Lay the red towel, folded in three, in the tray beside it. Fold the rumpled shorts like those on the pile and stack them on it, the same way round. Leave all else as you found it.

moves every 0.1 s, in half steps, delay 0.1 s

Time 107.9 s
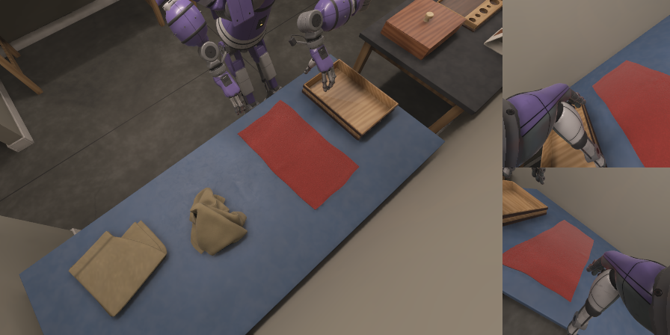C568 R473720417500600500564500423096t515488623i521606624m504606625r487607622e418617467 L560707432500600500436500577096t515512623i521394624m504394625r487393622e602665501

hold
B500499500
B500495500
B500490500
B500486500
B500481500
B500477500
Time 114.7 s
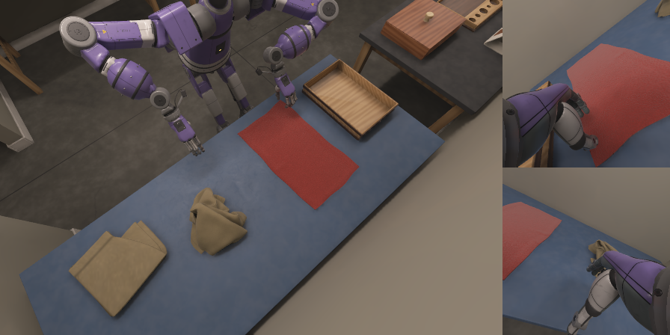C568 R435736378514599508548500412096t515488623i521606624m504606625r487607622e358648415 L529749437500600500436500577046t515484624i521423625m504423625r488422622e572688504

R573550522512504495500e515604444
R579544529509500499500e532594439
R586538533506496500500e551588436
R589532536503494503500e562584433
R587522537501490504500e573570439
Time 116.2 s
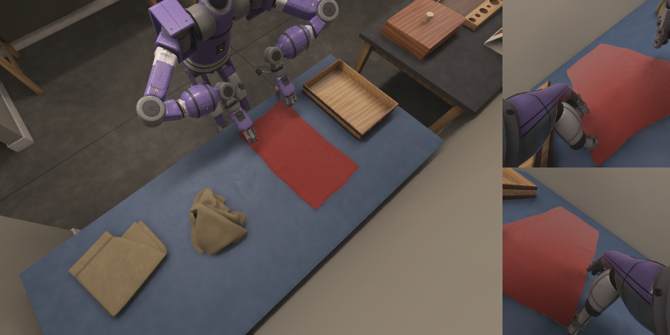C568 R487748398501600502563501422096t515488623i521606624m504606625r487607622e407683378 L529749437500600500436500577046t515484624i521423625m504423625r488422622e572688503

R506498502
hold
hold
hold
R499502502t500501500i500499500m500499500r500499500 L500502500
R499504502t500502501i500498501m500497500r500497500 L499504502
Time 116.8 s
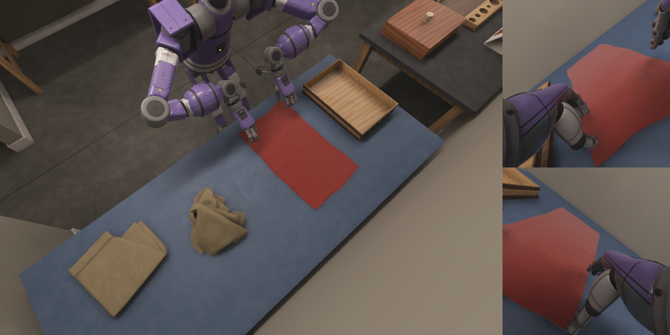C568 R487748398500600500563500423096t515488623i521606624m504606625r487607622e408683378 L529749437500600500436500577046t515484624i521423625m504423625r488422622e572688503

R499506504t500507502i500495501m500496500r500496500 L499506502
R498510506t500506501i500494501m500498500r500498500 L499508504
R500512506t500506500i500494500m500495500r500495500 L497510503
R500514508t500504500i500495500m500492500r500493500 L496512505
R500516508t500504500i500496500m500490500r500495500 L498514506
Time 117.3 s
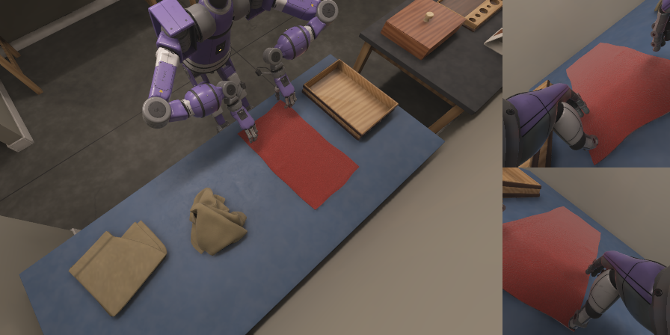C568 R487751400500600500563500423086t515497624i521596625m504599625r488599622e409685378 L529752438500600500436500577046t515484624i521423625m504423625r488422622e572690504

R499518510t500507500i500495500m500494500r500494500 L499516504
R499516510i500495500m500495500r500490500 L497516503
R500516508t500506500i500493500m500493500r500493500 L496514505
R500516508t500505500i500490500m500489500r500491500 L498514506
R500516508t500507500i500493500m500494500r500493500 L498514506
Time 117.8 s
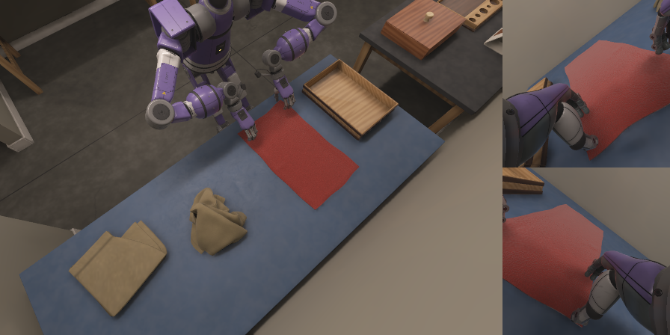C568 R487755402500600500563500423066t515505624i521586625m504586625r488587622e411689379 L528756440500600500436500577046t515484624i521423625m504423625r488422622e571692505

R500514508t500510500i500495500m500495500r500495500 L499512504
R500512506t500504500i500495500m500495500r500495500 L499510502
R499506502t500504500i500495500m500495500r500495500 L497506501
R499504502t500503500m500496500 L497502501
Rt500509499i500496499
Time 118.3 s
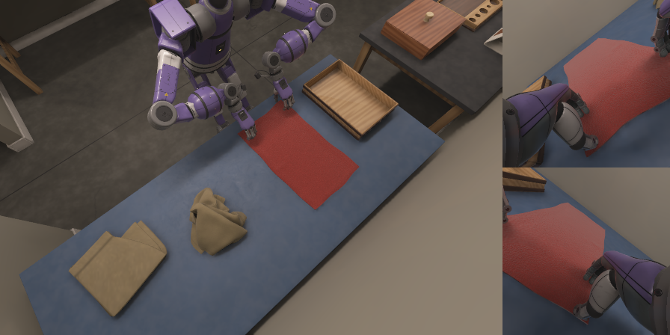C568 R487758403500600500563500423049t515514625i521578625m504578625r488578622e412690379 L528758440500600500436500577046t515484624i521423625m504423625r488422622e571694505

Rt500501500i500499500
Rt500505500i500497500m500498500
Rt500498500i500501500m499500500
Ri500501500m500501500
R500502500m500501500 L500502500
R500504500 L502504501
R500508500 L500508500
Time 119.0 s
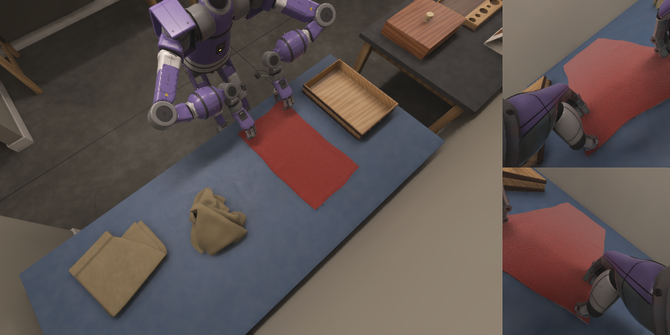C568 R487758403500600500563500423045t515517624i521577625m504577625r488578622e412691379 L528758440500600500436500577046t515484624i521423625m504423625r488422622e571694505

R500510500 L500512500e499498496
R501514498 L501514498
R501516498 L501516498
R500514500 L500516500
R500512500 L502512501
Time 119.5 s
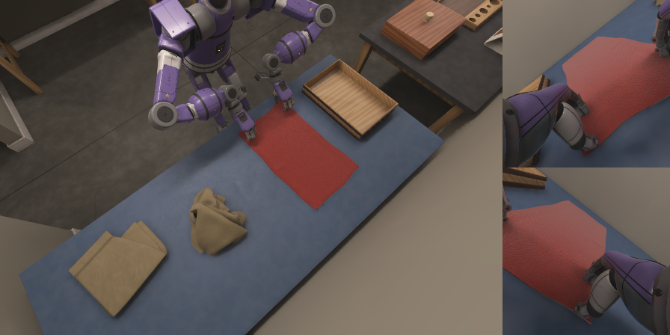C568 R487761403500600500563500423046t515517624i521577625m504577625r488578622e412692380 L528761440500600500436500577046t515484624i521423625m504423625r488422622e570694505

R500508500 L503508499
R500504500
L500502500
Li500499500
hold
Lt499499500
R498502499e503494497
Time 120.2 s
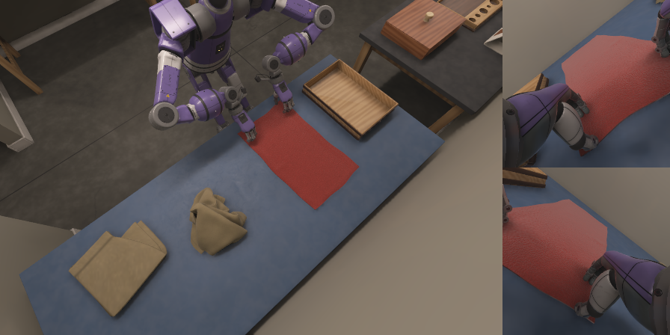C568 R487763403500600500563500423046t515517624i521577625m504577625r488578622e412693380 L528763440500600500436500577046t515484624i521423625m504423625r488422622e570695505

L500502500
R500504500t500501500i500498500m500498500r500498500 L500504500t500498500i500501500m500501500r500502500
R501504498500500500500t500507500i500497500r500494500 Lt500493499i500504500m500502500r500506500
R500504500t500514498i500493499m500496499 L500504500t501486498i500508499m500504499
Rt501519497i500490499m500495499r500495500 Lt501482497i500510499m500506499r500504500
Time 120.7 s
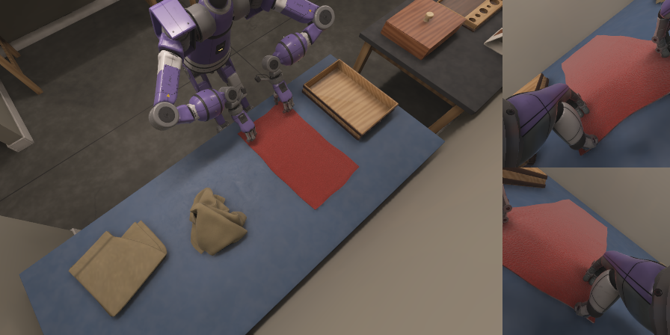C568 R487763403500600500564500423043t515518624i521576625m504576625r488576622e412692380 L528763440500600500436500577043t515482624i521424625m504423625r488425622e570695505

R500504500t501511498i500493499r500496500 L500504500t501489498r500504500
Rt500504499m500497500r500497500 Lt500497499i500504499
Rt499496501i500499500m500499501r500499500 Lt500504501i500501500r500501500
Rt499491502i500503501m500501501r500503500 Lt499509502i500497501m500498501r500497500
Rt499488502i500505501m500503501r500505500 Lt499512502i500495501m500497501r500495500
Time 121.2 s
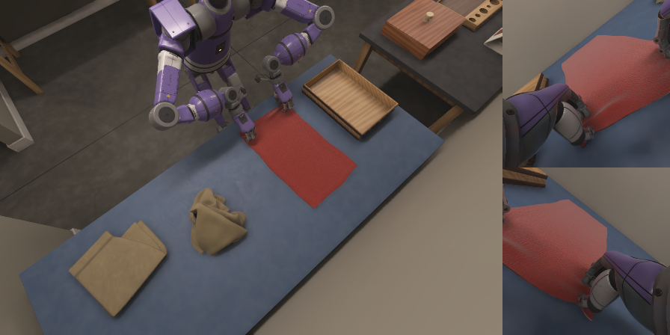C568 R487763403500600500564500423024t516531622i521569624m504571624r488570622e412692380 L528763440500600500436500577024t516469622i521432624m504429624r488430622e570696505

Rt499490502i500505501 Lt499511502i500494501
Rt500491501i500505501m500503501 Lt499509501i500494500m500497501
Rt500495501i500502501m500500501r500499500 Lt500504501i500497501m500499501r500501500
Ri500501500
Lt500495500i500501500r500505500
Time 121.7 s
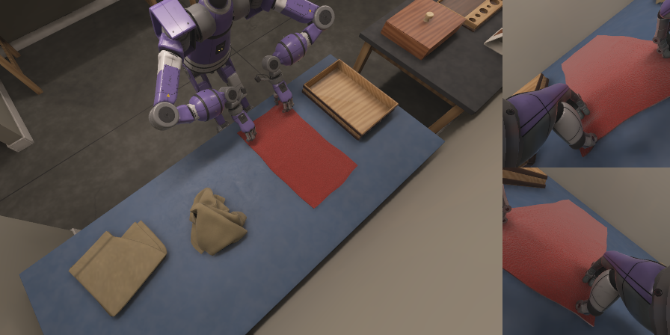C568 R487763403500600500564500423037t515521624i521573626m504573625r488574622e412692380 L528763440500600500436500577038t515480624i521427625m504427625r488426622e570695505

Lt501488498i500505499m500502500r500505500
Rt500502500i500498500m500498500r500498500 Lt501482496i500509498m500504499
Rt501509498i500495499r500494500 Lt502479494i500512497m500506498r500503500
Rt502519496i500490498m500495499 Lt501487497m500505499r500503500
Rt502524493i500488497m500493498r500496500 Lt500498500i500503500r500503500
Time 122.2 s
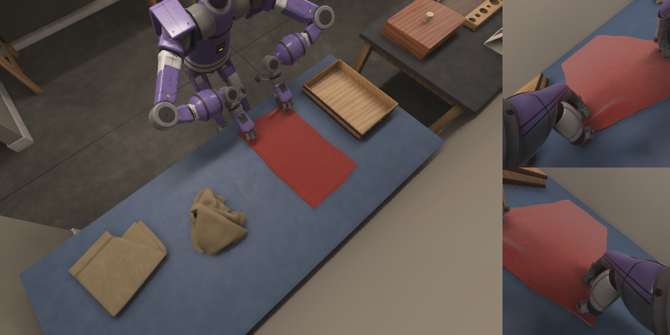C568 R487763403500600500564500423030t515525624i521569625m504571625r488569622e412692380 L528763440500600500436500577011t516460620i521437623m504432624r488433622e570696505

Rt501520494i500489497m500493498r500497500 Lt499504502i500499501m500501501r500503500
Rt500509497i500493498r500496500 Lt499507502i500498501m500500501r500501500
Rt500498502i500498501m500498501r500496500 Lt499511503i500496501m500498501r500498500
Rt499496502r500496500 Lt499511503i500496502m500499501
Rt499494503i500499501r500497500 Lt499509502
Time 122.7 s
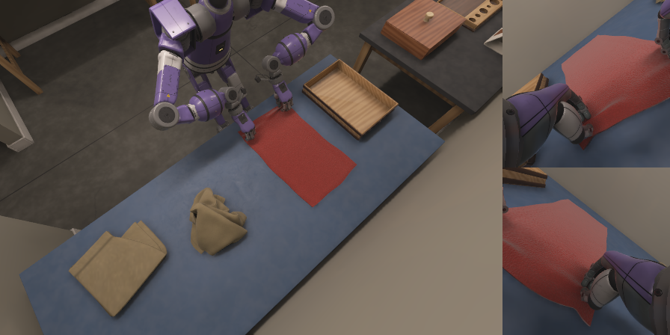C568 R487763403500600500564500423004t517543619i521561623m504563623r488564622e412693380 L528763440500600500436500577015t516465622i521437624m504434624r488435622e570696505

Rr500497500 Lt500503501i500497501m500498501r500503500
Rt499496502r500497500 Lt501492499i500502499m500501500r500504500
Rt500496502i500501501 Lt502484496i500506498m500503499
Lt502481494i500509497m500505498
Rt500496501m500500501 Lt502479491i500512496m500507498r500502500
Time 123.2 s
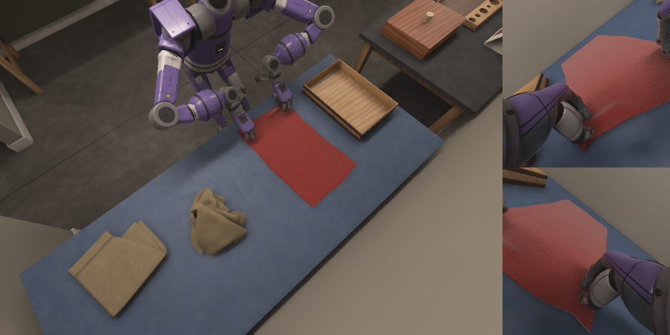C568 R487763403500600500563500423010t516537623i521560625m504563624r488559622e412692380 L528763440500600500436500577013t516464622i521437624m504434624r488437622e570695505

Rt500496501i500502500r500502500 Lt501486494
Ri500501500m500499501r500504500 Lt502484493i499511497m500506499
Rt500499500i500499500m500501500r500499500 Lt502482492i499513496m500505499r500502500
Rt500505499i500497500m500499500 Lt502484492r500503500
Rt501510497i500494498m500498499 Lt501487495i500511497m500503500
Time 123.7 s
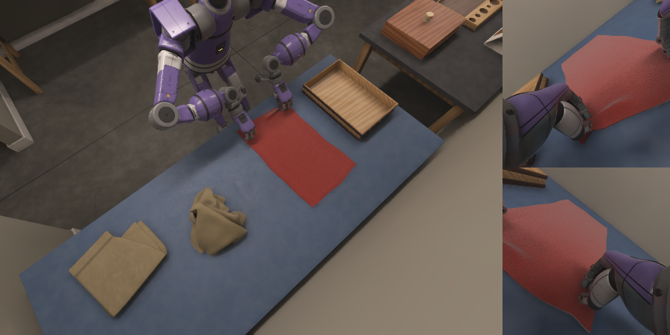C568 R487763403500600500564500423011t516535623i521560625m504563625r488560622e412692380 L528763440500600500436500577000t516455621i520440624m504441623r488439622e570696505

Rt501513496i500493498m500497499 Lt501489496i500510497m500502500r500502500
Rt502518493i499489496m500494498r500499500 Lr500502500
Rt502520491i499488495m500494497 Lt501486494i499512496m500503499
Rt503524487i499484493m500492497r500499500 Lt501484493i499514496m500504499r500502500
Rt503521489i500485494m500494498r500498500 Lt502479489i499517494m500506498
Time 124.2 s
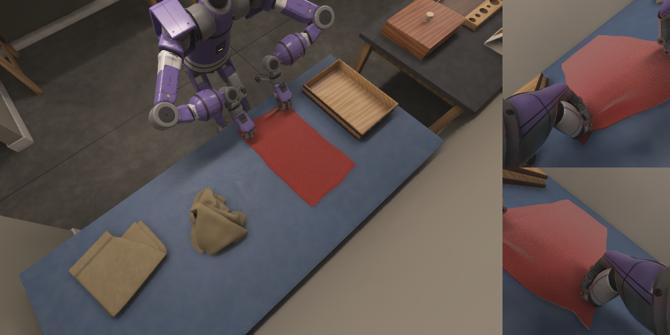C568 R487763403500600500564500423000t516548620i520555623m504558623r488557622e412692380 L528763440500600500436500577000t517456621i521440624m504441624r488443622e570696505

Rt505520489i499483493m500495499 Lt503474485i500520492m500508497
Rt500487506i500503502m500504503r499500500 Li500520492r500501500
Rt501491504i500501500m500504502r500498500 Lt503474486
Rt503504499i502494498m501500500 Lt503474486i497520492m501507497
Rt501499502i501498501m500498501r500495500 Lt503472485i497521491m501508497r500501500
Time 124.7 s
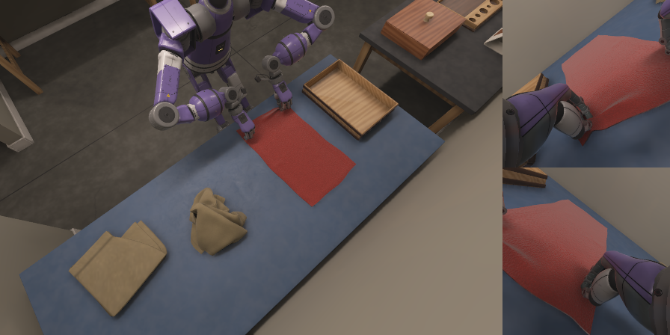C568 R487763403500600500564500423000t514544622i520556625m504557624r487556622e412692380 L528763440500600500436500577000t517455621i523441625m504443623r488444622e570695505

Rr500495500 Lt503472484
Ri501498501m500498502r500494500 Li497522491r500502500
Rt500502501i500495500m500497501r500495500 Lm500509496
Rm500496501 Li499523490
Rt500503500i500494499m500495500 Lt505472483
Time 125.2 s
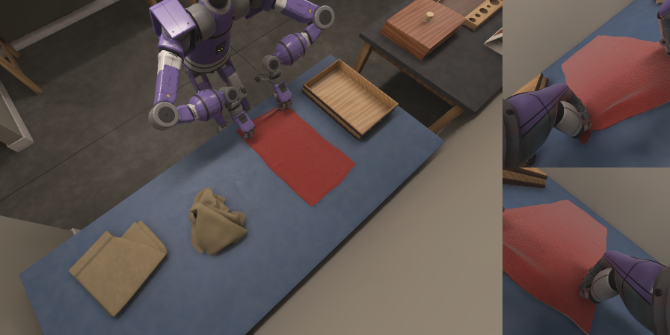C568 R487763403500600500564500423000t514543625i521553626m504553625r487548622e412692380 L528763440500600500436500577000t515454621i517440625m503444624r488446622e570695505

Rt501504499i500494498m500494499
Rt501508497i499493497m500497498
Rt503523490i498485494m500494496
Rt505537481i497478489m501491494
Rt506540478i497477488m501490495
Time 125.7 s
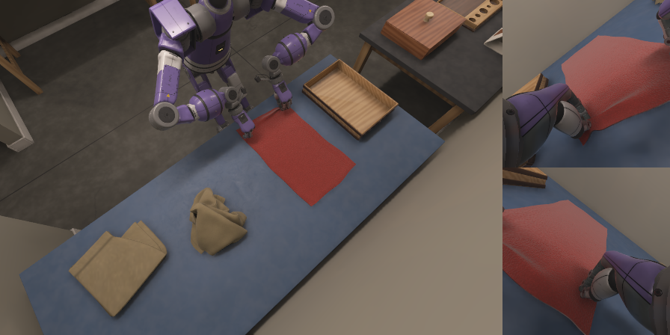C568 R487763403500600500564500423000t514544625i522550625m504549624r487547622e412692380 L528763440500600500436500577000t514454621i517440625m503444624r488447622e570696505

Rt507537479
Rt507534480
hold
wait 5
R498496499
R498490499t508532481m503491495r500501500
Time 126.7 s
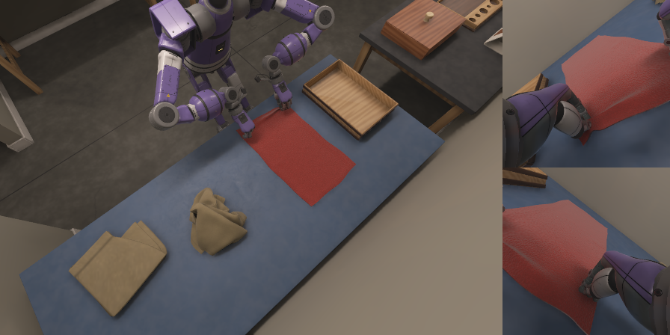C568 R487763403500600500564500423000t512550623i521549625m502549624r487547622e412693380 L528763440500600500436500577000t514454621i517440625m503444624r488447622e570695505

R500486500498500499500t506518490i499489494m502498497r499508501
R501488503497500497500t503489500i501512501m501515501r499519501
R501492504497500497500t502470502i500522501m499523502r499526500
R498498506t501467503i497525500m499524502r500518499
Rt500475502i498518500m501515500r501509499
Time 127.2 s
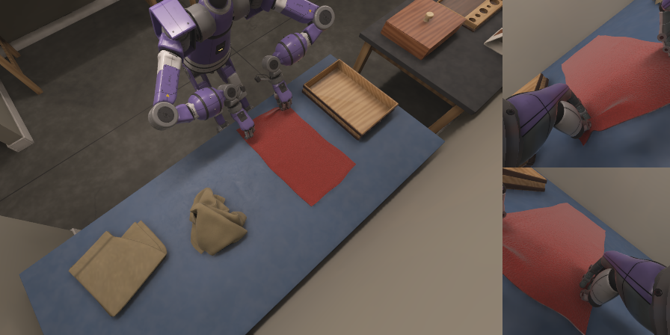C568 R487761404501600498563498423017t515533624i523564626m503567626r486569623e412692380 L528763440500600500436500577000t514454621i517440625m503444624r488447622e570695505

R499500502498500499500t500489500r501507499
R499500504
Rm500501500
R501502504499500497500r500501500
R501500504
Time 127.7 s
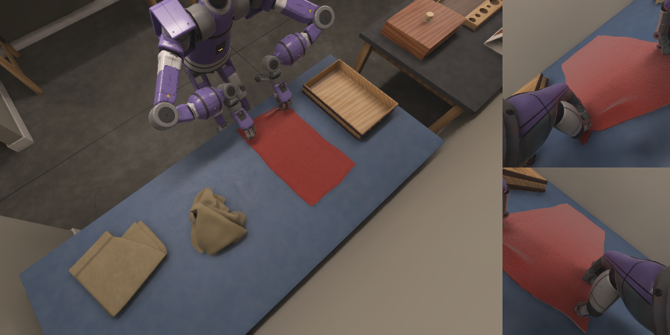C568 R487761405503600497563496423046t515516624i521577626m504577625r487578621e412693380 L528763440500600500436500577000t514454621i517440625m503444624r488447622e570695505

R499500504
R499500502498500499500
R499500502
R499500504
R499500504498500499500
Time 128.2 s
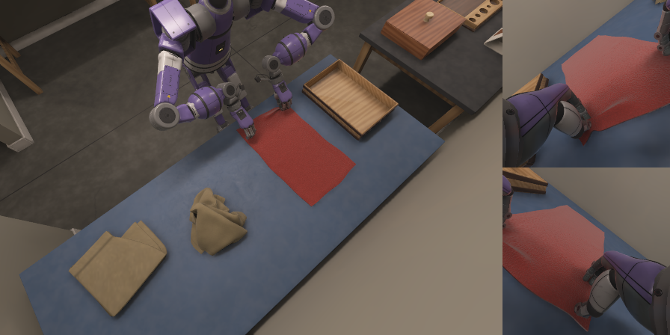C568 R486761406503600496563495423046t515516625i521577626m504577625r487578621e412694380 L528763440500600500436500577000t515454621i517440625m503444624r488447622e570695505

R499502502
R499506502
R500508500
R500510500
R500512500
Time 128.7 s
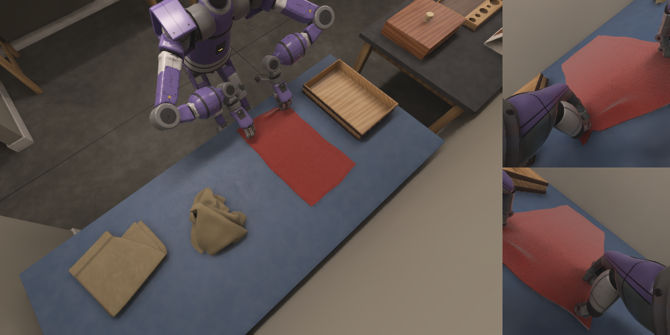C568 R486762406503600495563494423046t515516624i521577626m504577625r487578621e413695380 L528763440500600500436500577000t515454621i517440625m503444624r488447622e570695505

R500510500
R500508500
hold
hold
R501506498502500501500
R501508498503500503500t501500500i500499500r500497500
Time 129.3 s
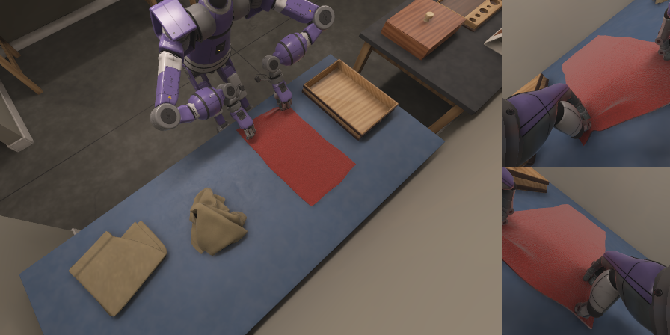C568 R486763406503600496564495423045t514517624i521577626m504577625r487578621e413695381 L528763440500600500436500577000t515454621i517440625m503444623r488447622e570695505

Rt501506499i500496499m500498499r500493500
Rt501511499i500493499m500497499
Rt501514498i500492498m500496499
Rt501515498i500492499m500495500r500498500
Rt501513498i500492499m500494500r500497500
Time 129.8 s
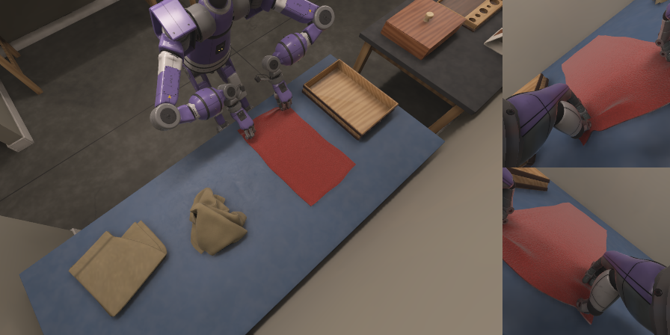C568 R486763406502600497564497423027t515529623i521568624m504573624r487571621e413695380 L528763440500600500436500577000t515454621i517440625m503445623r488447622e570695505

Rt501505499i500496500r500496500
Rt500500501m500496500r500495500
Rt500497501r500495500
Rt499496501
Rt499494501i500502501m500499500r500500501
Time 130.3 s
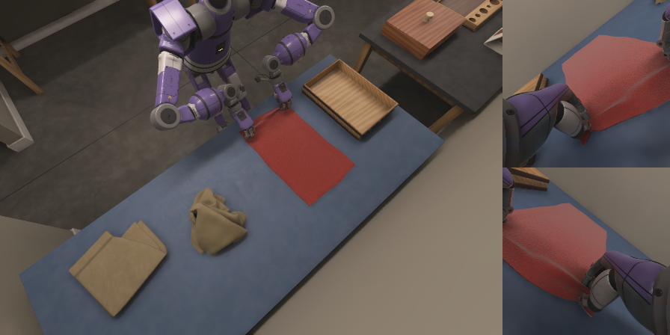C568 R486763406502600497564496423018t516533622i521564624m504569625r487564621e413695381 L528763440500600500436500577000t515454621i517440625m503445623r488447622e570695505

Rt499491502i500505501m500502500r500505500
Rt499490502i500507501m500503501r500508500
Rt500490502i500507501
Rt500490502i500505501m500502501
Rt500490501i500504500m500502500
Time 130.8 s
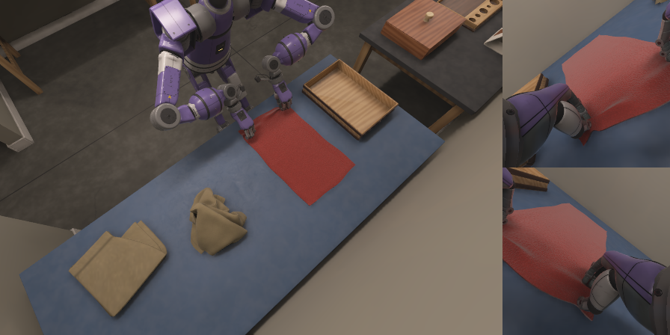C568 R486763406502600497564496423030t515526624i521572625m504571625r487572622e413695380 L528763440500600500436500577000t515454621i517440625m503445623r488447622e570695505

Rt500490501
Rt500493501i500499500m500499500r500499500
Rt500503500r500495500
Rt501513498i500492499m500496499
Rt502522494i500488497m500494498
